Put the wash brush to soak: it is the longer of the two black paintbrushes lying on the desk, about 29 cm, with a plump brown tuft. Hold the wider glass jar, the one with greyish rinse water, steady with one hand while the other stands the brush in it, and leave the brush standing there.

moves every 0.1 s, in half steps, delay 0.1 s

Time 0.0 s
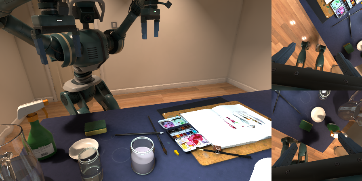C523 R439527379500600499444499417110e371489407 L518520459500600500445500417110e505479532

hold
R500506500 L500506500
R500520500e500518500 L500520500e500518500
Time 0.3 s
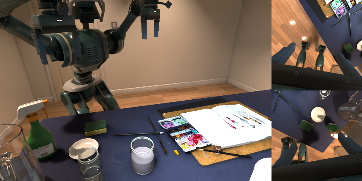C523 R439527379500600499444499417110e371489406 L518520459500600500445500417110e505479532

R500536500e500536500 L500536500e500536500
R500548500e498546499 L500548500e502546501
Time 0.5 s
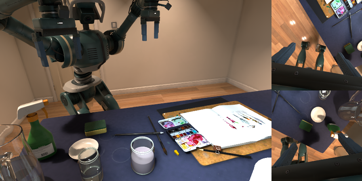C523 R439530379500600499444499417110e371490406 L518523459500600500445500417110e505481532

R500550500e498546499 L500550500e503544502
R500546500e498544499 L500546500e502544501
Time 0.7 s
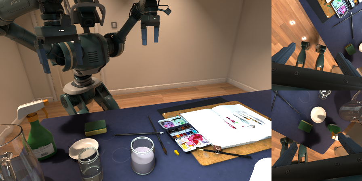C523 R439535379500600499444499417110e371495406 L518528459500600500445500417110e505485532

R500538500e502540501 L500538500e498542499
R500522500e503530502 L500522500e495534496
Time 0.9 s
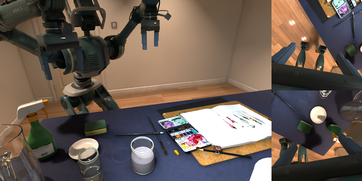C523 R439541379500600499444499417110e371502406 L518534459500600500445500417110e505492532

hold
hold
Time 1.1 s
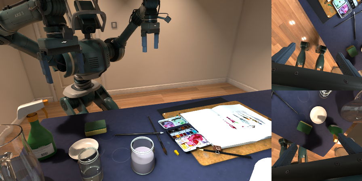C523 R439542379500600499444499417110e371504407 L518534459500600500445500417110e505495532

hold
hold
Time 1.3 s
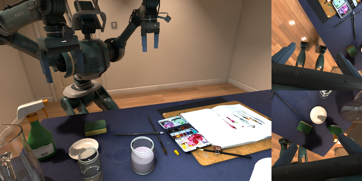C523 R439542379500600499444499417110e371504407 L518534459500600499445500417110e505494532

hold
R509512502500498500460 L501514493498504499460
R519526505500494497460 L498530483495508496460
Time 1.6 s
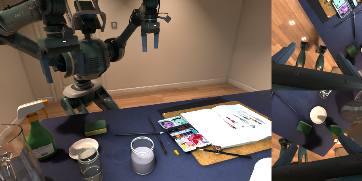C523 R439542379500600499444499417110e371504407 L518534459500600500445500417110e505494532

R534546509499490494460 L496552469491514495460
R545562510498486493460 L495568458488520493500
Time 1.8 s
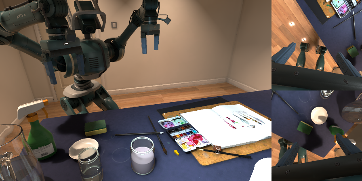C523 R441545379501600499446500416091e372505405 L518539457502600497441499419110e507496531

R558576513498484493460 L495586448485526490500e514522486
R564584515497482490460 L496596441483528489460e512526481
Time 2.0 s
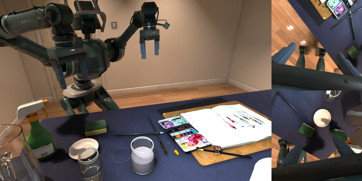C523 R445551380503600498450500413077e373506405 L518544453504600494437498423107e508498531

R568588518497480490462 L494598439483528489460e516534477
R568590518497480490500 L491598440483530489460e515538474
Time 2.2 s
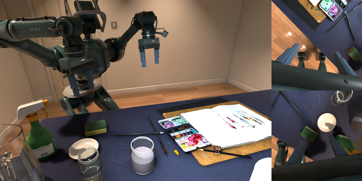C523 R452560382506600498456501410059e377507403 L517554447507599488429496430089e509500529

R569590519497480490500 L491598440482530491460e514542470
R568588518499480489500 L493598438480530490460e512546469
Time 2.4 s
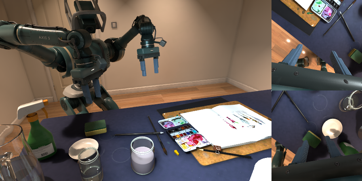C523 R459569384509600497463501407041e382508401 L517565441509598481422495438071e510504525

R569588516499480489500 L493598438481530488500e509550466
R568588518497480488500 L491598440481530488500e506552464
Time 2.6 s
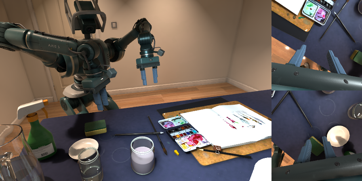C523 R466578386512599497470501405030e387510399 L516575434510596474415495448053e512509522

R563586517496480489500 L492596443483528489500
R554584515496480489500 L494592449483528489500
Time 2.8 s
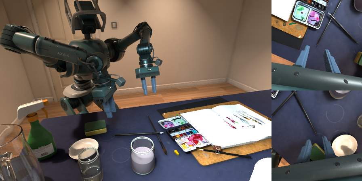C523 R474588388516599498477502403030e394512398 L515586428511594467410496458035e512515518

R544576509496478489500 L495582461482526491500
R529562505499480489500 L497568475485522490500
